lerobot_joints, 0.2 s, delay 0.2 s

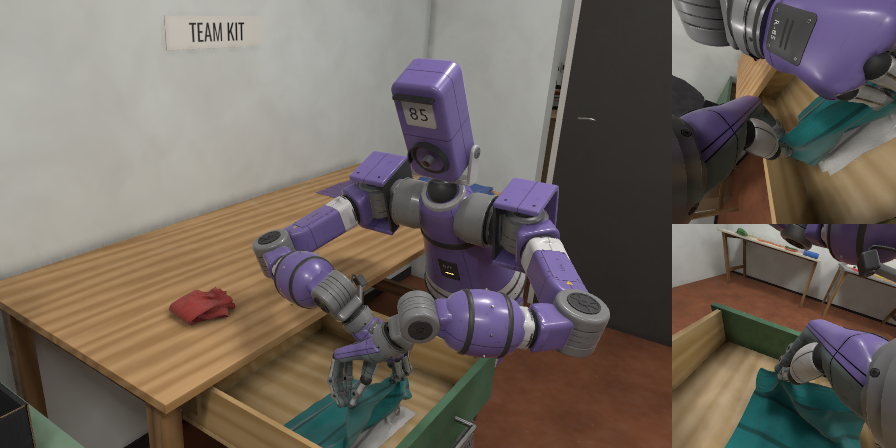R joints 104 26 -75 100 102 -65 -17, 412 71 785, -34 6 -94, 2 100 6, 0, tips 12 42 125, 21 50 125, 3 53 127, -13 47 122. L joints 111 41 -75 97 90 -57 -46, 578 60 805, 31 0 -95, 1 100 0, 0, tips 14 -40 125, 22 -52 126, 8 -49 125, -12 -47 121. Torso joints 266. Base. Camera 1343 557 1491, -77 -54 -35, -58 81 3
{"right_j1.pos": 103.8, "right_j2.pos": 26.4, "right_j3.pos": -75.5, "right_j4.pos": 100.4, "right_j5.pos": 101.9, "right_j6.pos": -64.5, "right_j7.pos": -17.5, "right_grip.pos": 0, "right_thumb_x.pos": 11.6, "right_thumb_y.pos": 41.7, "right_thumb_z.pos": 124.5, "right_index_x.pos": 20.9, "right_index_y.pos": 49.6, "right_index_z.pos": 125.4, "right_middle_x.pos": 3.2, "right_middle_y.pos": 52.9, "right_middle_z.pos": 126.9, "right_ring_x.pos": -12.5, "right_ring_y.pos": 46.8, "right_ring_z.pos": 121.8, "left_j1.pos": 110.8, "left_j2.pos": 41.3, "left_j3.pos": -75.4, "left_j4.pos": 96.9, "left_j5.pos": 90.1, "left_j6.pos": -56.6, "left_j7.pos": -45.6, "left_grip.pos": 0, "left_thumb_x.pos": 14.4, "left_thumb_y.pos": -40.4, "left_thumb_z.pos": 125.4, "left_index_x.pos": 21.7, "left_index_y.pos": -52.0, "left_index_z.pos": 126.2, "left_middle_x.pos": 7.8, "left_middle_y.pos": -48.9, "left_middle_z.pos": 125.3, "left_ring_x.pos": -12.3, "left_ring_y.pos": -47.2, "left_ring_z.pos": 121.4, "t1.pos": 265.7, "forward.pos": 0.0, "left.pos": 0.0, "turn_left.pos": 0.0}

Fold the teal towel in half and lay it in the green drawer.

{"right_j1.pos": 102.8, "right_j2.pos": 28.5, "right_j3.pos": -75.2, "right_j4.pos": 102.0, "right_j5.pos": 101.4, "right_j6.pos": -63.7, "right_j7.pos": -18.2, "right_grip.pos": 0, "right_thumb_x.pos": 19.6, "right_thumb_y.pos": 77.4, "right_thumb_z.pos": 105.7, "right_index_x.pos": 18.7, "right_index_y.pos": 30.5, "right_index_z.pos": 115.4, "right_middle_x.pos": 4.9, "right_middle_y.pos": 38.4, "right_middle_z.pos": 119.3, "right_ring_x.pos": -12.6, "right_ring_y.pos": 48.0, "right_ring_z.pos": 122.0, "left_j1.pos": 111.8, "left_j2.pos": 38.7, "left_j3.pos": -76.9, "left_j4.pos": 96.5, "left_j5.pos": 86.8, "left_j6.pos": -57.6, "left_j7.pos": -41.8, "left_grip.pos": 0, "left_thumb_x.pos": 19.8, "left_thumb_y.pos": -78.1, "left_thumb_z.pos": 105.9, "left_index_x.pos": 18.9, "left_index_y.pos": -29.4, "left_index_z.pos": 115.3, "left_middle_x.pos": 4.7, "left_middle_y.pos": -38.5, "left_middle_z.pos": 119.4, "left_ring_x.pos": -12.3, "left_ring_y.pos": -47.0, "left_ring_z.pos": 121.1, "t1.pos": 265.7, "forward.pos": 0.0, "left.pos": -0.1, "turn_left.pos": 0.0}
